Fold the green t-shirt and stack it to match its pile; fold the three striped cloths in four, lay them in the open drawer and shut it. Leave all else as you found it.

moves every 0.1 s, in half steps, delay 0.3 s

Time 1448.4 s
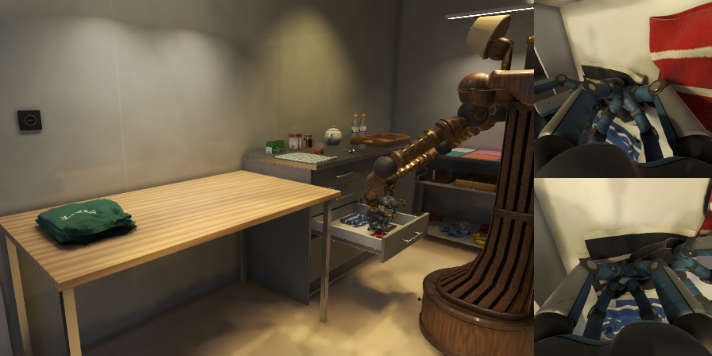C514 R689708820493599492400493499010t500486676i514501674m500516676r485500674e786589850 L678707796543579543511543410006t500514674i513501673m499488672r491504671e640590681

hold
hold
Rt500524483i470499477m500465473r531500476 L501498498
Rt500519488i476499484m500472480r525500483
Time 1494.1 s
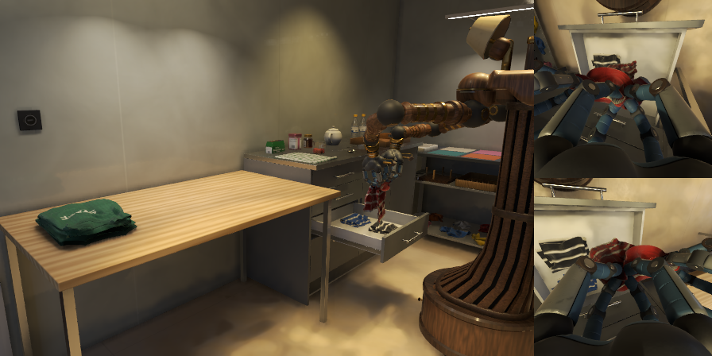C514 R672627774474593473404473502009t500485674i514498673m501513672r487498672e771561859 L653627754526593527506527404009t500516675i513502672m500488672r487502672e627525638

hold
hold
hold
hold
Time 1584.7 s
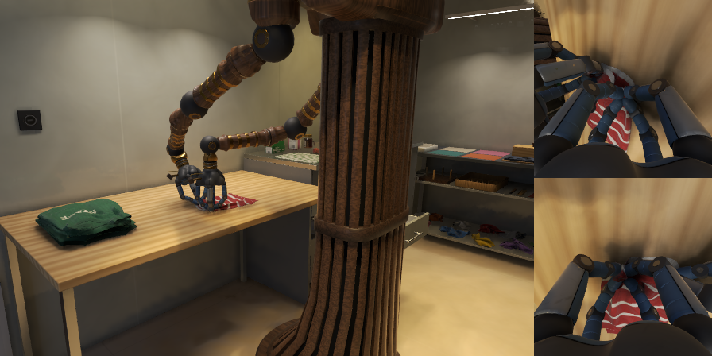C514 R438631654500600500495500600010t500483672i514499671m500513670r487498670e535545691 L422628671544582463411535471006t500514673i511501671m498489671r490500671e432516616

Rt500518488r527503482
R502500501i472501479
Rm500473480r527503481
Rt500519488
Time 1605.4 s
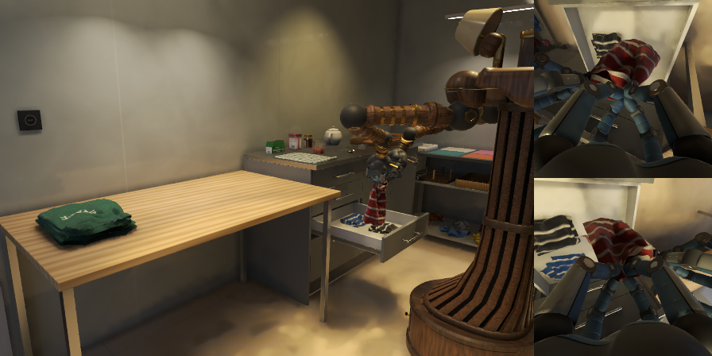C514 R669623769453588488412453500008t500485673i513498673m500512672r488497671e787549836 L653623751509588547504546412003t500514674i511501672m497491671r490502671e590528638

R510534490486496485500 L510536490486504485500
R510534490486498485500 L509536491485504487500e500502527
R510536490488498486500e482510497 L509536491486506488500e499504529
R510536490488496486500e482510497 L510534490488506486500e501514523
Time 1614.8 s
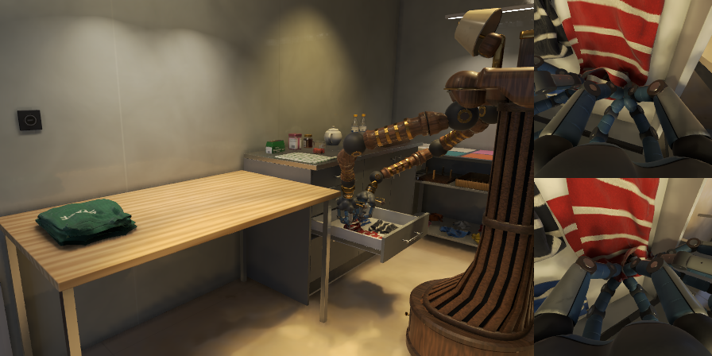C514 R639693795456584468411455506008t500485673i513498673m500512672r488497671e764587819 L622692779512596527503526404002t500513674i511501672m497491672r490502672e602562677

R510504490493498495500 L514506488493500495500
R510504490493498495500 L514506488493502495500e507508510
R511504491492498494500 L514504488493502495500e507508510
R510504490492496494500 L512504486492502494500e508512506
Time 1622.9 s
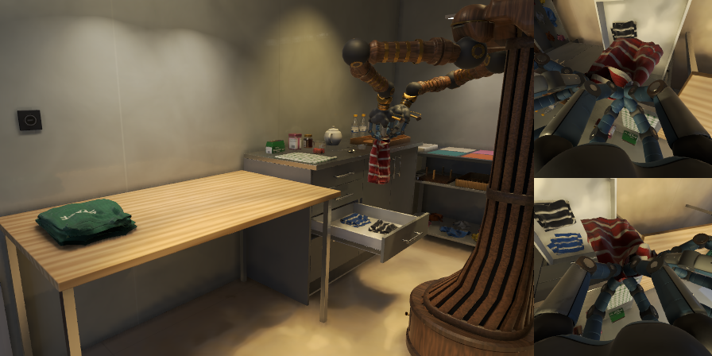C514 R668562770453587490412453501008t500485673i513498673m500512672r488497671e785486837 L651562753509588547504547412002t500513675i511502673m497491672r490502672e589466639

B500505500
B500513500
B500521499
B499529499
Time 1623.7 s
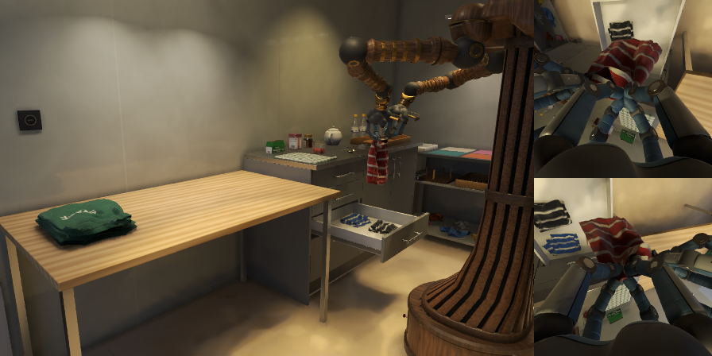C514 R662562764452587490412452501008t500485673i513498673m500512672r488497671e779486830 L646562747509588547503547412002t500513675i511502673m497491672r490502672e584465632

B499557498
B499560498
B499563498
B499564499
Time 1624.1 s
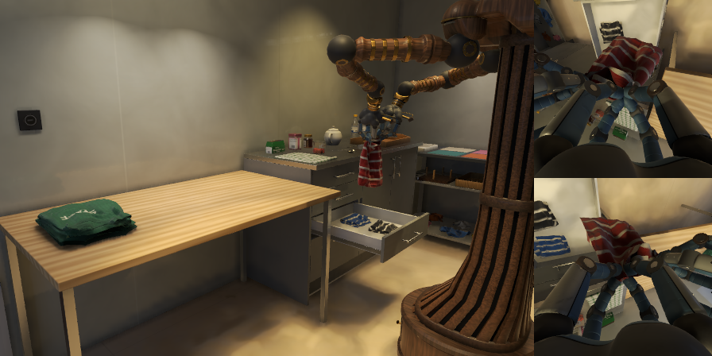C514 R648562748452587490412452501008t500485673i513498673m500512672r488497671e765486815 L631562732509588547503547412002t500513675i511502673m497491672r490502672e569465618

B499564499
B499562499
B499560498
B499557498
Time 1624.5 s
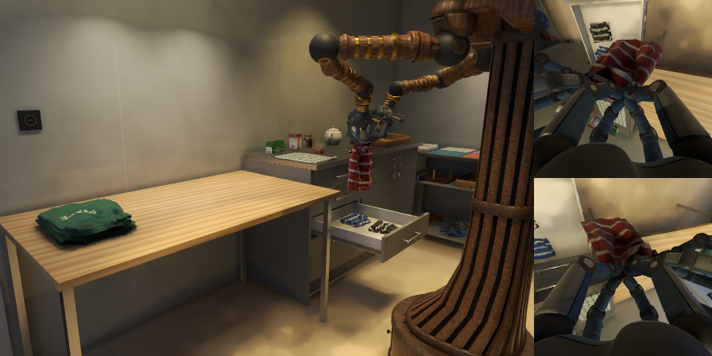C514 R632562731452587490412452502008t500485673i513498673m500512672r488497671e747485794 L615562714509588547503547412002t500513675i511502673m497491672r490502672e550465598

B499552499
B500547499
B500541499
B499534499
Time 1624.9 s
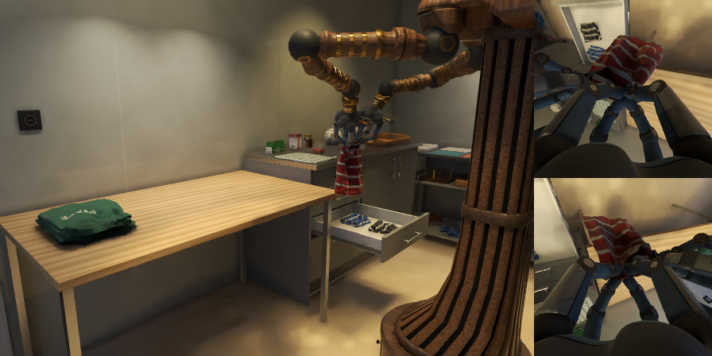C514 R611562709453588491412453502008t500485673i513498673m500512672r488497671e729485774 L594562692510587547502547412002t500513675i511502673m497491672r490502672e531465579

B499527499
B500520499
B500511500
L504498501 B500504500
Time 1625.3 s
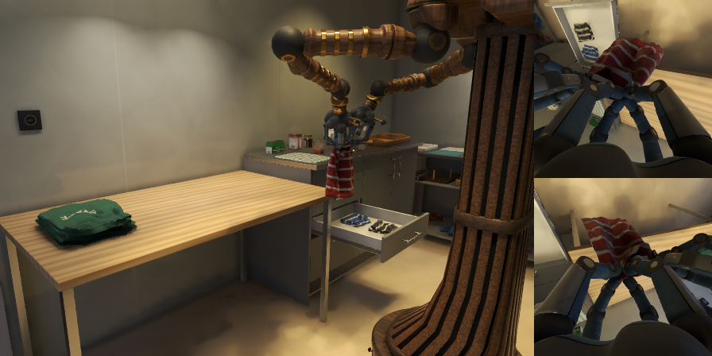C514 R599562696453588491412453503008t500485673i513498673m500512672r488497671e717485761 L582562680510587548502548412002t500513675i511502673m497491672r490502672e518465566

B503505500
B508512500
B512520500
B516527500
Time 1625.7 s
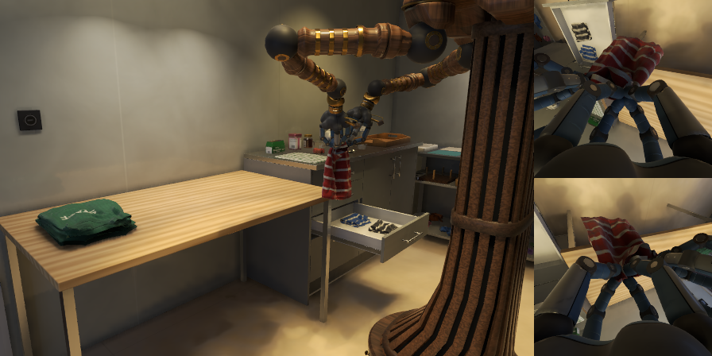C514 R594562691453588491412453503008t500485673i513498673m500512672r488497671e713485756 L577562675510587548502548412002t500513675i511502673m497491672r490502672e514465562

B520534500
B524540500
B527545500
B529549500
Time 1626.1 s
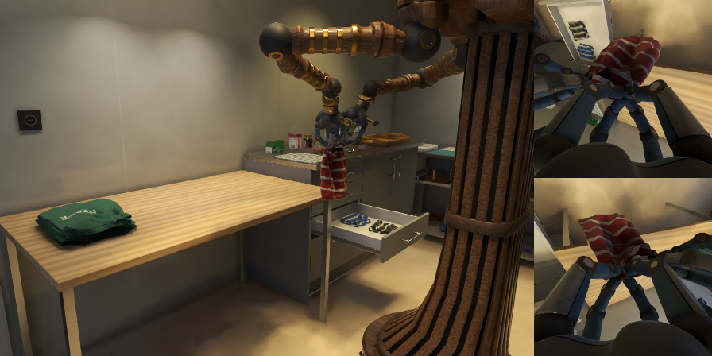C514 R586562690452587491412452503008t500485673i513498673m500512672r488497671e703486754 L569562673509588547502547412002t500513675i511502673m497491672r490502672e505465560

B531552500
B533555500
B535557500
B535558500
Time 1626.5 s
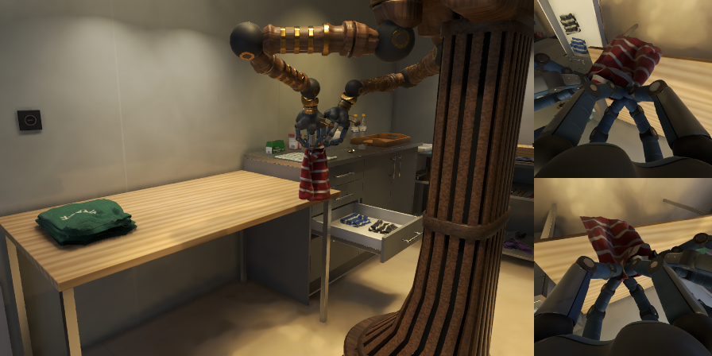C514 R563562684452587491412452503008t500485673i513498673m500512672r488497671e681485749 L546562667510588547502547412002t500513675i511502673m497491672r490502672e482465554

B535558500
B534556500
B533554500
R506498499 B531551500
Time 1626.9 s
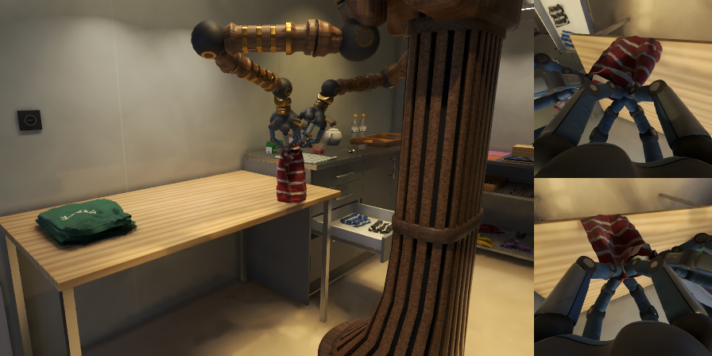C514 R534562677452587491412452503008t500485673i513498673m500512672r488497671e653485741 L518562660510588547502547412002t500513675i511502673m497491672r490502672e453465547

B529548499
B526543500
B523537500
B519531500
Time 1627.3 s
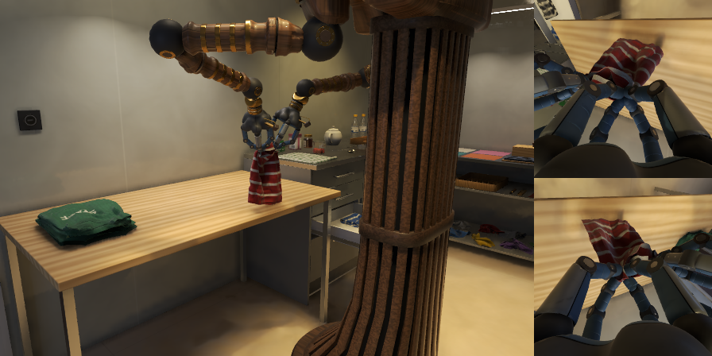C514 R506562669453588491412453503008t500485673i513498673m500512672r488497671e625485734 L490562653510587547502547412002t500513675i511502673m497491672r490502672e426465540

B515525500
B510518500
B506510500
hold
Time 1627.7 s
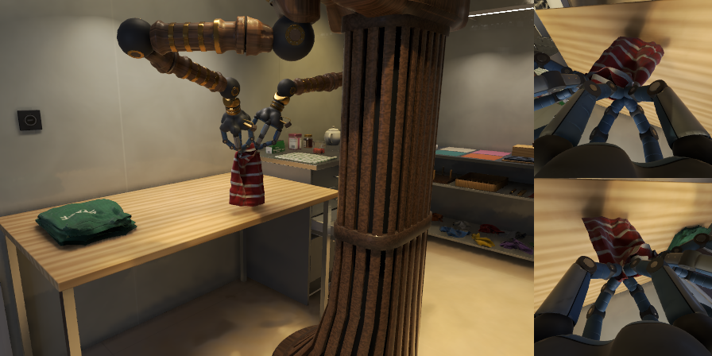C514 R487562665453588491412453503008t500485673i513498673m500512672r488497671e606485730 L470562648510587547502547412002t500513675i511502673m497491672r490502672e406465536

hold
hold
hold
hold
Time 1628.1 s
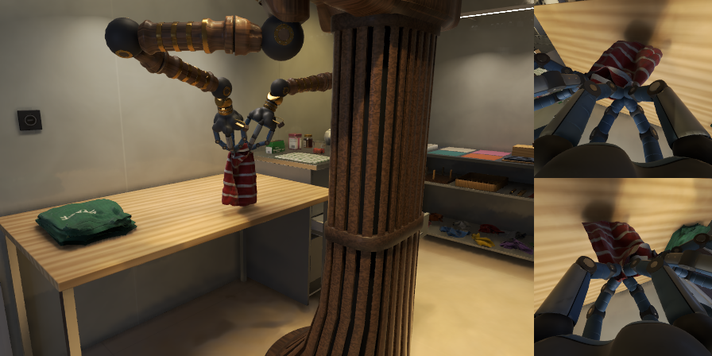C514 R481562663453588491412453503008t500485673i513498673m500512672r488497671e600485728 L464562647510587547502548412002t500513675i511502673m497491672r490502672e400465534

hold
hold
hold
hold
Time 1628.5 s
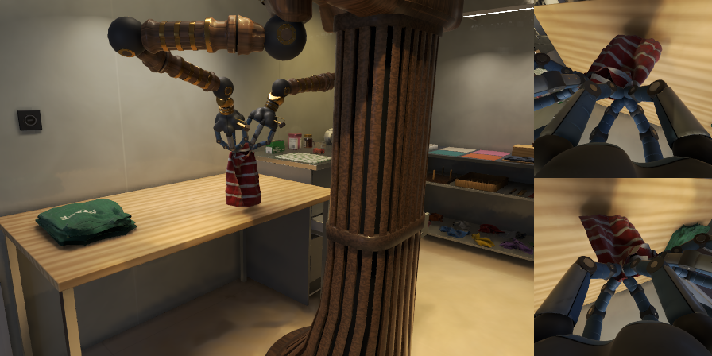C514 R482562664452587491412452503008t500485673i513498673m500512672r488497671e600485728 L465562647510588547502547412002t500513675i511502673m497491672r490502672e401465534

hold
hold
hold
hold
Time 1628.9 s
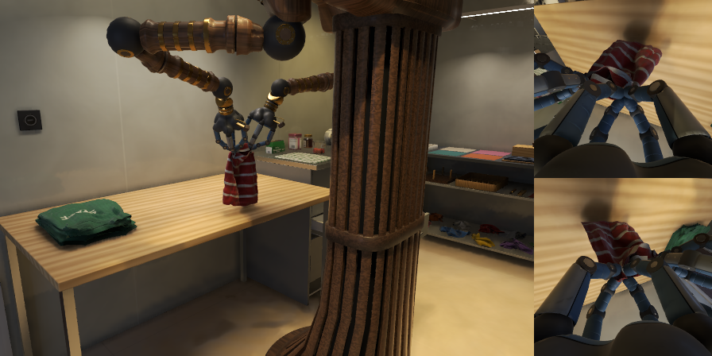C514 R481562663452587491412453503008t500485673i513498673m500512672r488497671e600485728 L465562647510588547502547412002t500513675i511502673m497491672r490502672e400465534

hold
hold
hold
hold
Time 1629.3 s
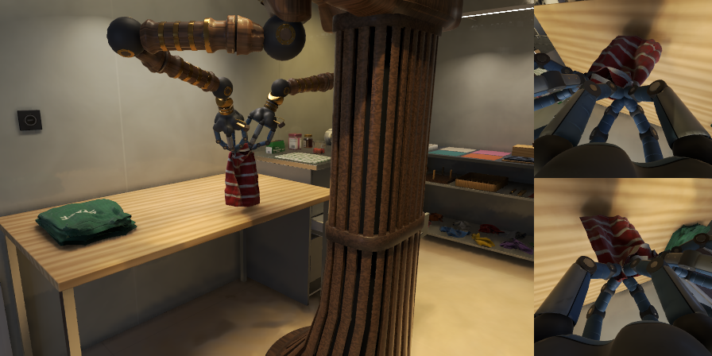C514 R481562663452587491412452503008t500485673i513498673m500512672r488497671e600485728 L465562647510588547502547412002t500513675i511502673m497491672r490502672e400465534

hold
R488500516502500501500 L488500516502500501500
R476502534503500502500 L477502533503498502500
R472504539504500505500 L474504540505498503500
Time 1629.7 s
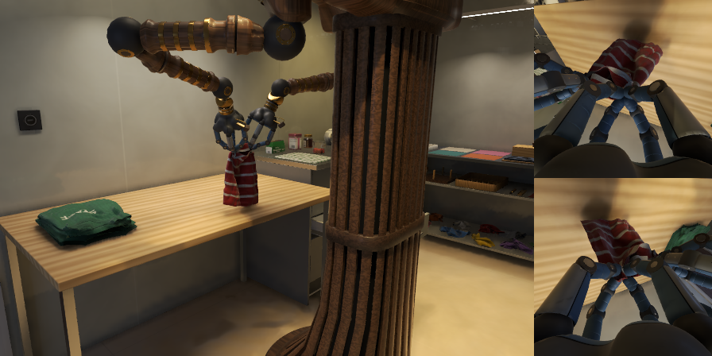C514 R481562663452587491412452503008t500485673i513498673m500512672r488497671e600485728 L465562647510588547502547412002t500513675i511502673m497491672r490502672e400465534

R472504539504500505500 L474504540504498505500e500502527
R475504539 L475502539504498505500
R475504539505502503500e492496501 L476502537505498503500
R473502538505502506500e490496500 L475502536505498503500
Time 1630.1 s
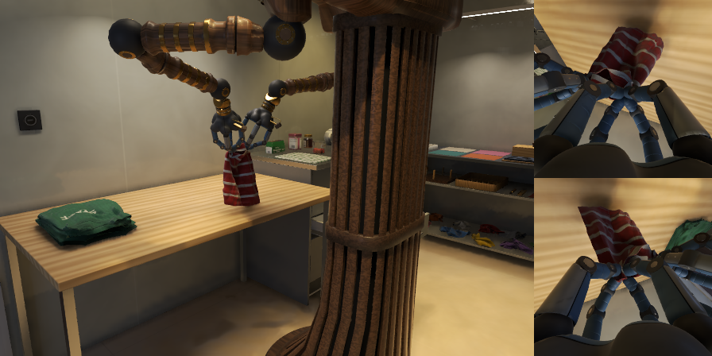C514 R477563670451587492413451502008t500485673i513498673m500512672r488497671e600485728 L460563653508587549502549413002t500513675i511502673m497491672r490502672e400467537

R473502538504500505500 L473502538505498503500i470498476
R473504538502500504500 L472502539505498503500
R472504539505500503500 L472502539504498505500
R472502539505500503500 L473502538505496506500e503506524
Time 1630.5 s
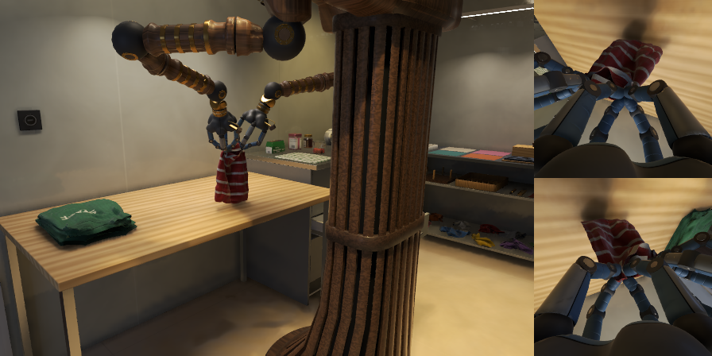C514 R470564679448586495414448501008t500485673i513498673m500512672r488497671e598484728 L454564662505586551501551414002t500514675i511502673m497491672r490502672e401467542

R474502540504502505500 L475502536
R475504539504502505500 L473504538505498503500
R476506534504500505500e487500501 L477506535505498503500
R486514520e488506499 L486514520505498503500
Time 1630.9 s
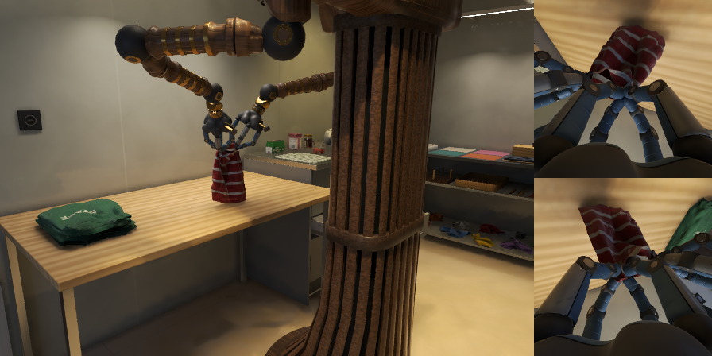C514 R464565688447584497416446500008t500485673i513498673m500512672r488497671e596484728 L447565672502584554501554416002t500514675i511502673m497491671r490502672e401468547

R497524505503500502500e493524495 L497526505
R502530497503502502500e495530494 L502530497503498502500
R503532495503502502500e497532493 L502530497504500505500
R502532497503500502500e497530493 L502532497
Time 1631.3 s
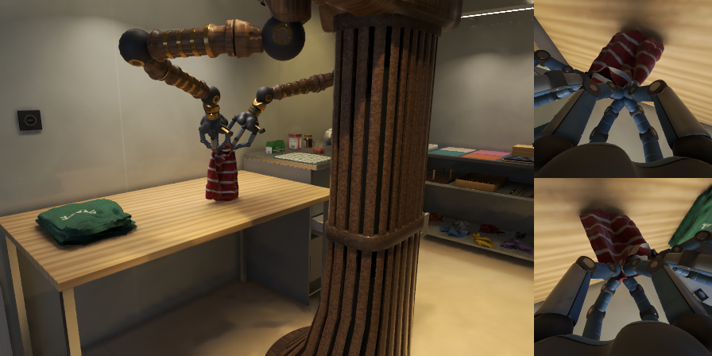C514 R459566696444583499417444499008t500485673i513498673m500512672r488497671e595485728 L442566679500583556501556417002t500514675i511502673m497491671r490502672e402471551

R502532497502500504500e500530493 L503532495503498502500
R509530491e502524494 L509530491
R515524486e503518495 L515526486500500500500
R517522483501500498500e503520495 L517522483
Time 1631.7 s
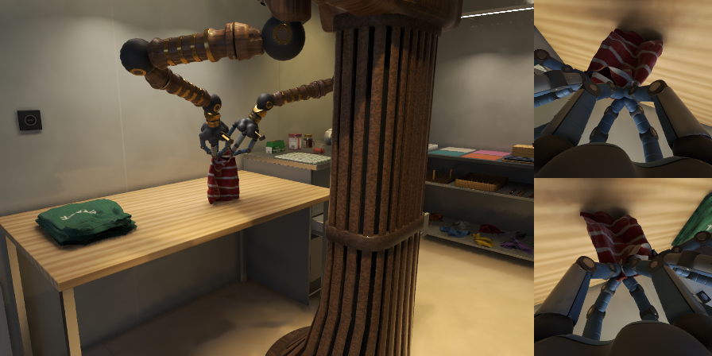C514 R458574696443582501418443498008t500485673i513498673m500512672r488497671e595491727 L442574679498582557500557418002t500514675i511502673m497491671r490502672e403478551

R518524481500500497500e502522494 L518524481
R517524483e505520493 L517526480498500499500
R517524483e505518493 L516524482
R516524482498500499500 L516524484
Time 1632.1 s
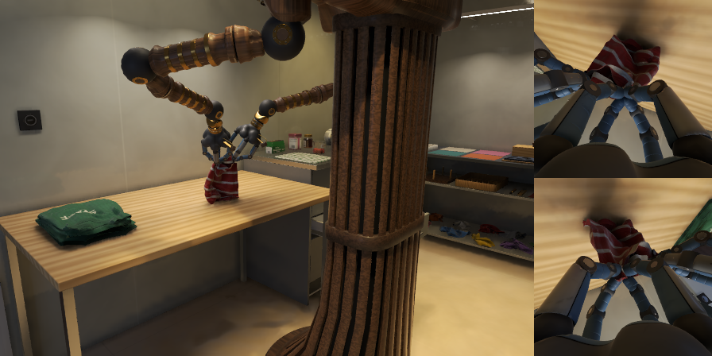C514 R461581693442582501418442498008t500485673i513498673m500512672r488497671e597496726 L445581677497582558500558418002t500514675i511502673m497491671r490502672e403485549

R516524482 L517524483498500499500
R517524483 L517524483
R517524483 L517524483
R517524483498500499500 L517524483
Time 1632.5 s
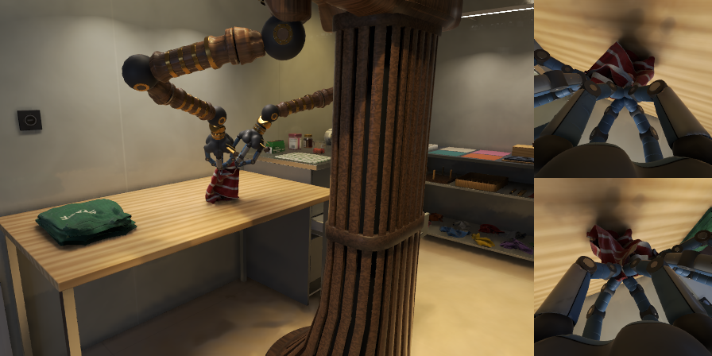C514 R464587690443582500418443499008t500485673i513498673m500512672r488497671e599501724 L448587673498582557501557418002t500514675i511502673m497491671r490502672e404490547

R517524483 L517524483498500499500
R517524483500498497500 L517524483498500496500e502510501
R517522483499498494500 L516520482499502494500
R517520483497500493500 L516520482499502494500
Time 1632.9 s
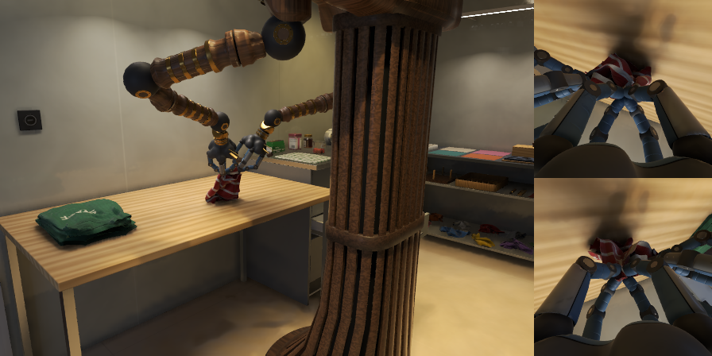C514 R468592686444583499417444499008t500485673i513498673m500512672r488497671e601506722 L452592670498583556501556417002t500514675i511502673m497491671r490502672e405496546

R516520482497500493500 L517520483498502496500
R516520482497498493500 L517520483498502496500
R517520483499498494500e490498500 L517520483497502493500
R516520484499500494500 L516522484497502493500
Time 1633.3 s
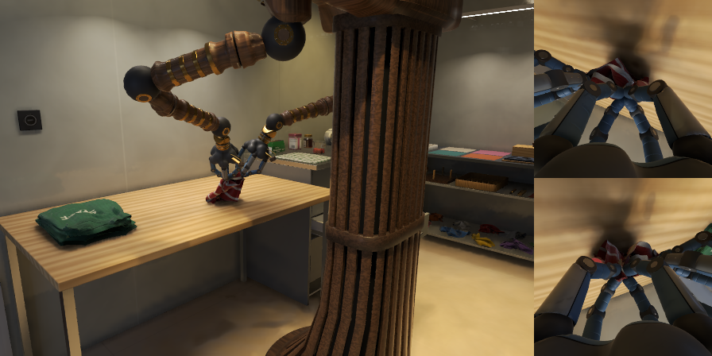C514 R472598683446584498416446500008t500485673i513498673m500512672r488497671e602508722 L455598666502583555502555417002t500513675i511502673m497491671r490502672e406498544

R517520483497500493500 L516522484498502496500
R517522483497500493500 L516520482498502496500
R516520484498498496500 L517520483497500493500
R516520484498498496500 L517520483497500493500
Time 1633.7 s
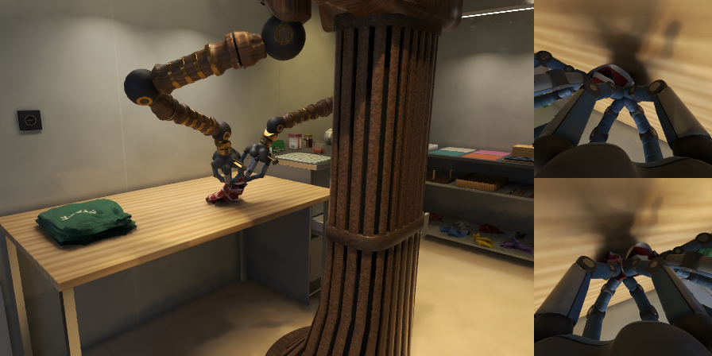C514 R475602680450586497414450499008t500485673i513498673m500512672r488497671e601509721 L459602663506584554503554416002t500513675i511502673m497491672r490502672e406501543

R517520483497500493500 L517520483498502496500r530498477
R516520482497500493500 L514520483498502496500
R517520483499500494500 L514522483497502493500e501502506
R517520483499498494500 L516522484497502493500e501502506
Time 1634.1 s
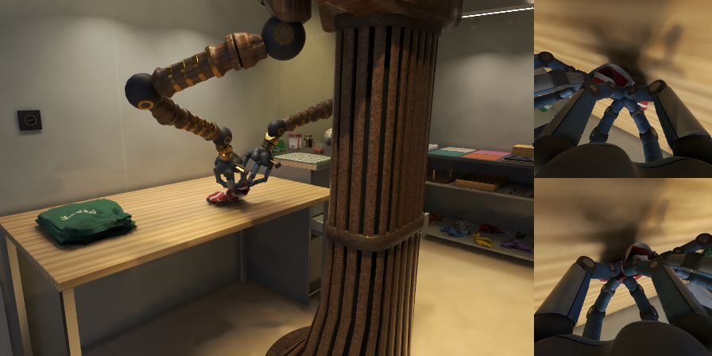C514 R479608676454589494411454500008t500485673i513498673m500512672r488497671e601511720 L463608659510585552505552414002t500513675i511501673m497491672r490502672e407504541

R516520484497498493500 L517520483499502494500e502504504
R514518483500500490500 L517518483500502493500
R516516482502500487500 L514516483501504488500
R514514483503500485500 L514516483500504486500
